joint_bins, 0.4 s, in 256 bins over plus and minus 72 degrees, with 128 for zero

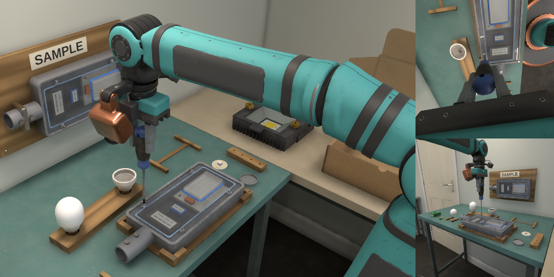R joints -24 -15 108 0 86 -94, 470 181 217, 0 0 -100, -88 -47 0, 31. Camera -263 468 751, 71 -43 -55, -49 -87 5

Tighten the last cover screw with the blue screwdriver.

128 128 129 128 127 99 51
